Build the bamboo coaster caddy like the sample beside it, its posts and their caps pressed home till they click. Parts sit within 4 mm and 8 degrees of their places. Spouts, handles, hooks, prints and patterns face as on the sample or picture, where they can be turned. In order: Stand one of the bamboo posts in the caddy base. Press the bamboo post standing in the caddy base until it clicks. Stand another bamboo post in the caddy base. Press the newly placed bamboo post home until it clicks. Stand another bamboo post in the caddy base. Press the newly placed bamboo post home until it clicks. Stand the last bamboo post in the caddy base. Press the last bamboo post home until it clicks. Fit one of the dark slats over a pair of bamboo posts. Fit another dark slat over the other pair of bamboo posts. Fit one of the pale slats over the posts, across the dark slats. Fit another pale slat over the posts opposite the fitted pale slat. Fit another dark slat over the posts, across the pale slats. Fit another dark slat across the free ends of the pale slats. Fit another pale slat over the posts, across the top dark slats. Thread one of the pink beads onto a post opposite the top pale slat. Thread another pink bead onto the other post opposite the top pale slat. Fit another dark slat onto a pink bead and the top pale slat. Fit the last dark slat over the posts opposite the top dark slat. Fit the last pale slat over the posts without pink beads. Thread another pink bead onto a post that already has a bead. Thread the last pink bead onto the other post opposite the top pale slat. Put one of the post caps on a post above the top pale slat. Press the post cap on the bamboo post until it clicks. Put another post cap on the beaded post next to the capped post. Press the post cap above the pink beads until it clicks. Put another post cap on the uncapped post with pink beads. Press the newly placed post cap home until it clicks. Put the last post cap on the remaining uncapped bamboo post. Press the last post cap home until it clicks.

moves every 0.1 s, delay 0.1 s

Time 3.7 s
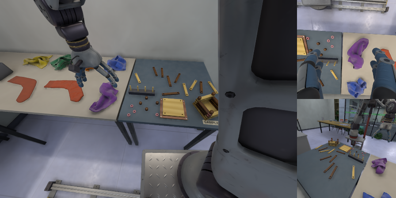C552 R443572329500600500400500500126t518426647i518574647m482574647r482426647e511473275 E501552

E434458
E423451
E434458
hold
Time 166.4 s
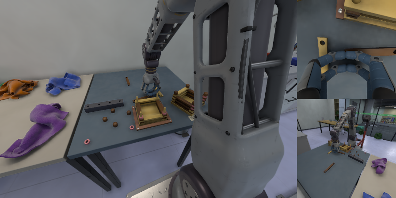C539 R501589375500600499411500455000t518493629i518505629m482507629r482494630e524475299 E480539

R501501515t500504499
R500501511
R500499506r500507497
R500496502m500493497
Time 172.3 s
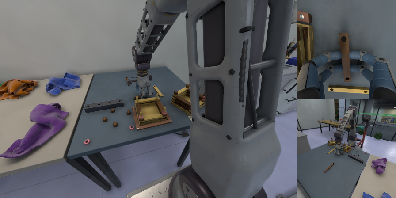C539 R489590369500600500455500589015t518483629i518513630m482515630r482484630e520475297 E480539

R500464500500499500500
R500467499500493500500
R500475496499487500500
R500481491499484500500
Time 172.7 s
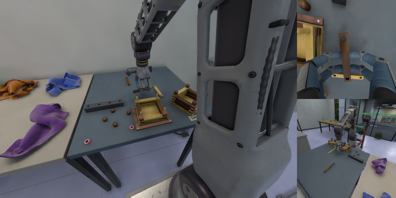C539 R489577369500600500451499587015t518483629i518513630m482515630r482484630e522472291 E480539

R501484487500482500500
R501487484500481500500
R501491481500481500500
R501494479500482500500
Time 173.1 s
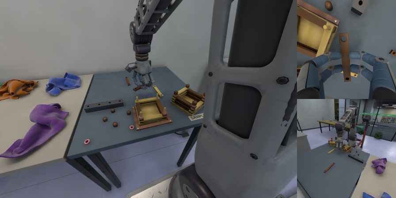C539 R490570364500600500430500571015t518483629i518513630m482515630r482484630e525470284 E480539

R501495479500482500500
R501497479499482500500
R501498479499481500500
R501498479500481500500
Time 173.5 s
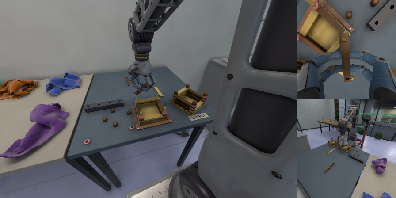C539 R490568355499600500413500549015t518483629i518513630m482515630r482484630e528468276 E480539

R501497478500482500500t500505498i500492496
R501498478500482500500r500512494
R501498479500482500500
R501497479499481500500
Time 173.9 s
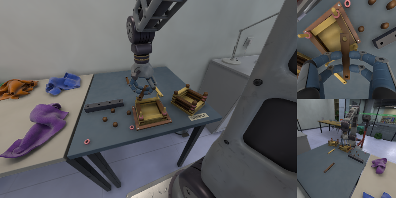C539 R491567345499600500403499523014t518483630i518513630m482514630r482484631e531467268 E480539

R501498479499481500500
R501499479500482500500
R501501480500482500500
R501506486500484500500
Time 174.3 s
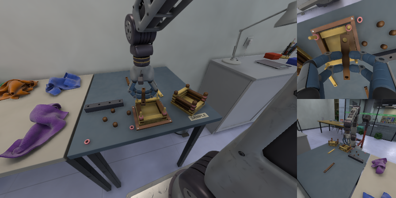C539 R491566336499600500400499495014t518483630i518513630m482514630r482484631e535466260 E480539

R500511493500487500500
R500508498500493500500
hold
hold
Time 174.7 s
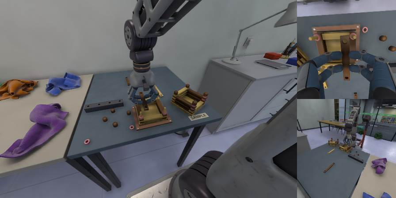C539 R491569332499600500403499476014t518483630i518513630m482514630r482484631e536466259 E480539

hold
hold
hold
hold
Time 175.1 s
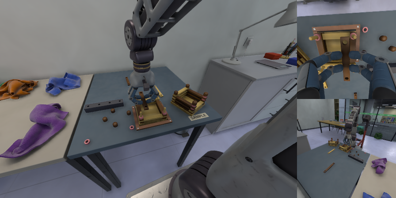C539 R491569332499600500403499476014t518483630i518513630m482514630r482484631e536466259 E480539

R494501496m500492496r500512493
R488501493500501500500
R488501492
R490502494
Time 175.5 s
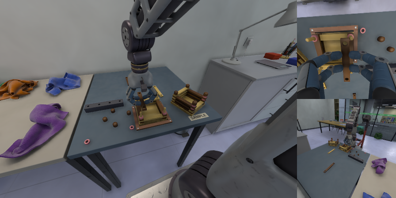C539 R489569330500600500403500477014t518484630i518513630m482514630r482484631e536466259 E480539

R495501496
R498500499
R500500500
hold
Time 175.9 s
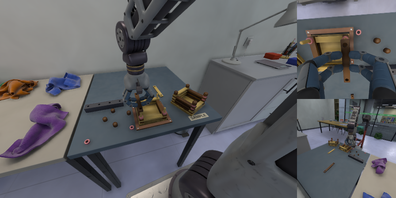C539 R486570329500600500403500477014t518484630i518513630m482514630r482484631e535466259 E480539

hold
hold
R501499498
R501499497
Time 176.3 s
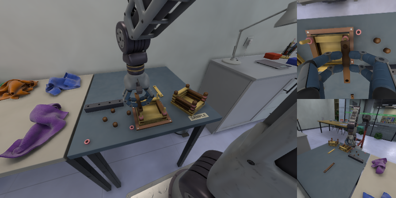C539 R486570329499600500403499477014t518484630i518513630m482514630r482484631e535466259 E480539

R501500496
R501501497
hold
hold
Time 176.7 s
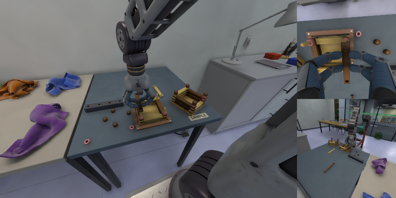C539 R487570327499600500403499477014t518484630i518513630m482514630r482484631e536466258 E480539

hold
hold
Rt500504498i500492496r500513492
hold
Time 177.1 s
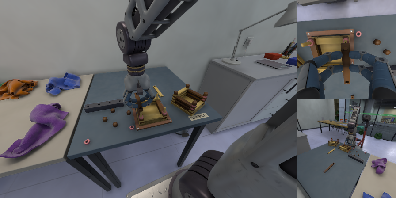C539 R487570327499600500403499477014t518484630i518513630m482514630r482484631e536466258 E480539

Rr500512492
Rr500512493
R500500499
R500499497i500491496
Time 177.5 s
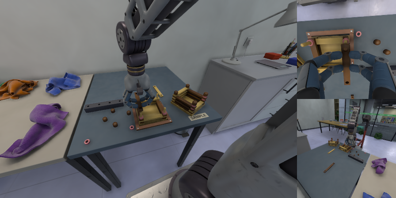C539 R487570327499600500403499477014t518484630i518513630m482514630r482484630e536466258 E480539

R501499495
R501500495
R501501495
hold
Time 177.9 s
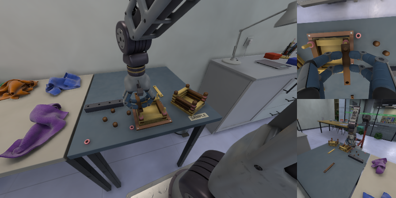C539 R487570326499600500403499477014t518484630i518513630m482514630r482484630e537466256 E480539

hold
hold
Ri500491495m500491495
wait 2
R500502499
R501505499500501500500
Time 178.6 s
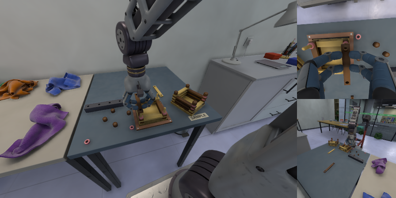C539 R487570325499600500403499477014t518484630i518513630m482514630r482484630e538466256 E480539

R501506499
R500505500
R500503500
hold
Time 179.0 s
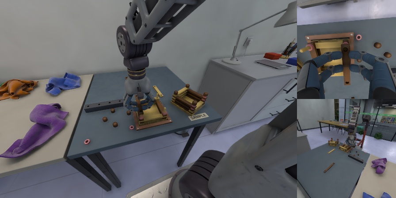C539 R487572325499600500402499478014t518484630i518513630m482514630r482484630e537466256 E480539

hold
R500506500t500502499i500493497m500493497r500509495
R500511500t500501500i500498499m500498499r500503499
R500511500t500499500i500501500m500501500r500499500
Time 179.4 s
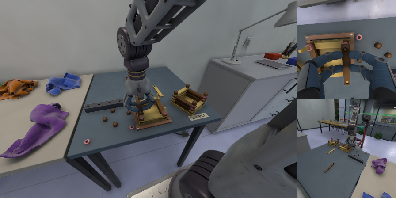C539 R487573325499600500402499478014t518484630i518513630m482514630r482484630e537466257 E480539

R500508500
R500506500t500498500
R500504500t500497500i500505500m500504500r500497500
Rt500495500i500508500m500507500r500494500
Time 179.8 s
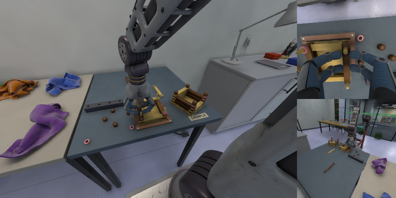C539 R487577325499600500402499478015t518483630i518514630m482515630r482484630e535466259 E480539

hold
hold
Rm500502500
Rt500500501
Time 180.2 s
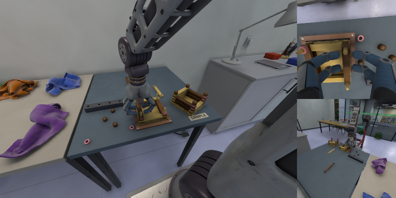C539 R487577325499600500402499478028t518478630i518522630m482521630r482478630e535466259 E480539

R500498500t500497501i500504500m500504500r500497500
R500496500t500494500i500507500m500507500r500494500
R500489501t500494500i500506500
R498482504r500496500
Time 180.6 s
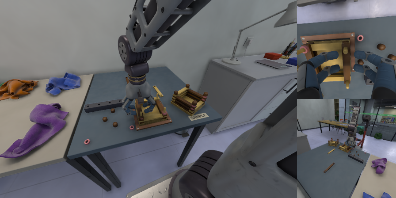C539 R487576325499600500402499478036t518474630i518526631m482526631r482475630e536466259 E480539

R493480519500499500500
R489484535
R486495546499498500500
R483505550500498500500
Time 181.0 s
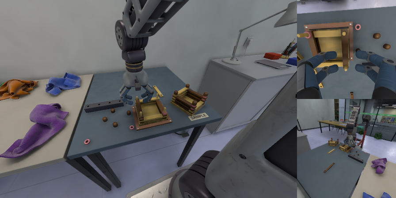C539 R484569335499600500403499477041t518471631i518528631m482529631r482472630e533466262 E480539

R483511552
R483511552501499500500
R483511552501498500500
R483510551
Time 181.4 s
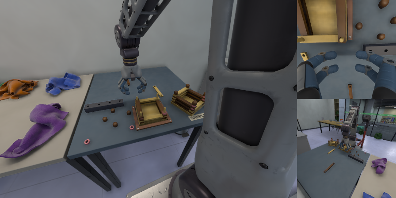C539 R476573358500600499403499474041t518471631i518528631m482529631r482472630e522470282 E480539

R483510551500499500500
R483511552500498500500
R483511552
R483510551501499500500
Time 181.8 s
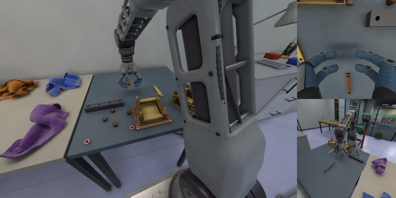C539 R469577380500600499404500472041t518471631i518528631m482529631r482472630e512479302 E480539

R483511551501499500500
R483511552501498501500
R483511551
R484509546501499500500
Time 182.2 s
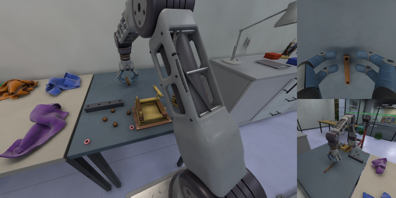C539 R461582403500600499405499470041t518471631i518528631m482529631r482472630e504492320 E480539

R488507535501499500500
R493504522
R497502511
hold
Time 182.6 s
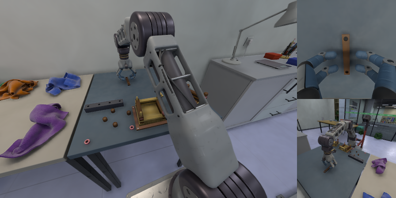C539 R457584416500600500405500469041t518471631i518528631m482529631r482472630e499507333 E480539

hold
hold
hold
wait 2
R500508500t500505500i500497500m500496500r500503500
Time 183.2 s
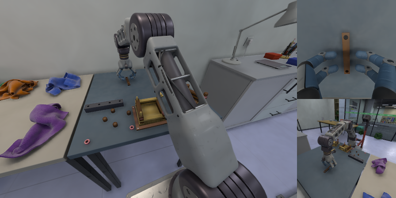C539 R457585416500600500405500469041t518471631i518528631m482529631r482472630e499507333 E480539

R500516500t500506500i500495500m500495500r500505500
R500517500m500495500
R500512500t500503500i500495500m500495500r500505500
R500507500i500495500m500495500r500505500
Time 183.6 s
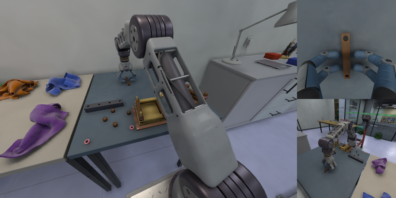C539 R457590416500600500405500469032t518477631i518525631m482525631r482476630e499508334 E480539

R500504500t500501500i500495500m500495500r500505500
Rt500502500i500495500m500495500r500505500
R500502500t500503500i500495500m500495500r500505500
Rt500503500i500496500m500495500r500504500
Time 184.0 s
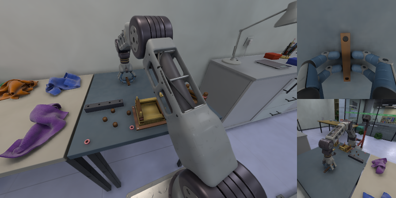C539 R457591417499600500405499469024t518479630i518519630m482518630r482482630e499509334 E480539

Rt500504500i500496500m500495500r500504500
Rt500504500i500496500m500501500r500499500
Rt500504500i500496500m500501500
Rt500500499i500498499m500497499r500503499
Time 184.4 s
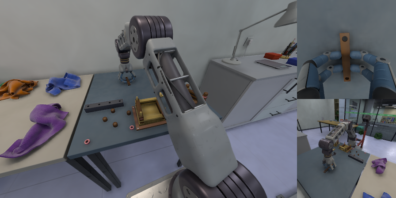C539 R457591417499600500405500469017t518482630i518515630m482516630r482483630e499509334 E480539

Rt500502498i500494497m500492497r500508497
Rt500505497i500491495m500488495r500512495
R500501500i500491495
hold
Ri500492496
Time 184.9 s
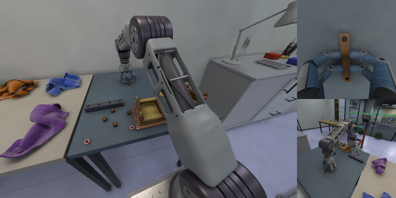C539 R457591416499600500405500469015t518483630i518514629m482514630r482484630e499509334 E480539

R500500500
R500494499
R502487496
R509479486
R516476474500501500500
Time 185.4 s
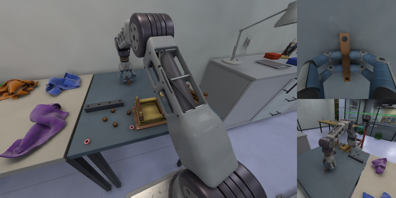C539 R458588415500600500405500469014t518483630i518514629m482514630r482484630e499507333 E480539

R522480464
R525487459
R526489457499501500500
R526490456
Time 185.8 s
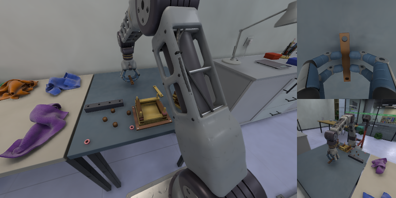C539 R467580399499600500405499470014t518483630i518514629m482514630r482484630e506492320 E480539

R527490456500501500500
R526489457500501499500
R526489457499502499500
R526490457
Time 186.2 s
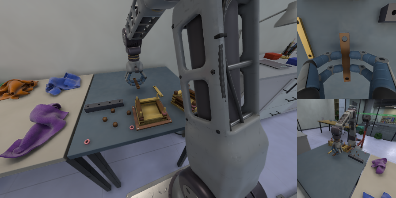C539 R479576380500600501404500472014t518483630i518514629m482514630r482484630e515479303 E480539

R526490456499501500500
R526490457
R527490457500501500500
R526490457
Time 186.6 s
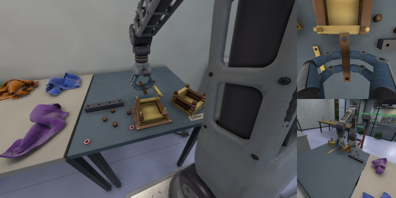C539 R490571361499600500404499473014t518483630i518514629m482514630r482484630e524470285 E480539

R526489457499501499500
R526490458499502499500
R523493462
R519496469
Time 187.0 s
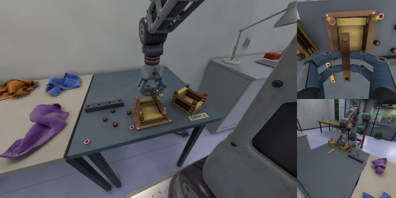C539 R502567343499600501403500476014t518483630i518514629m482514630r482484630e533467265 E480539

R511503481
R504509493
R501508499
hold
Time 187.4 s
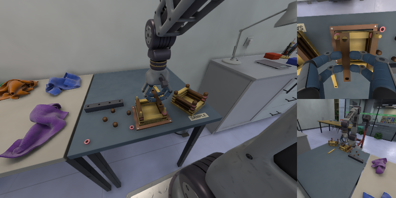C539 R506569336500600500403500476014t518483630i518514629m482514630r482484630e537466256 E480539

R500500500
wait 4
R511504503500502500500
R520507505
R515508504
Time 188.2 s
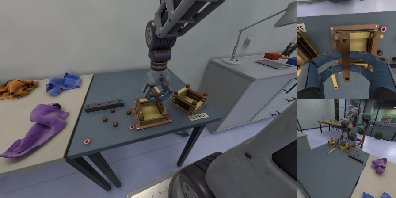C539 R508570336500600500403500477014t518483630i518514629m482514630r482484630e537466256 E480539

R505508501500501500500
R501509500
R500508500
R500505500
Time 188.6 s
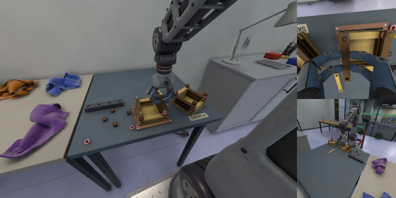C539 R512574337500600500402499478014t518483630i518514629m482514630r482484630e536466258 E480539

hold
hold
hold
R500505500t500502499i500496499m500495498r500506498
R500510500t500500501i500499500m500499500r500501500
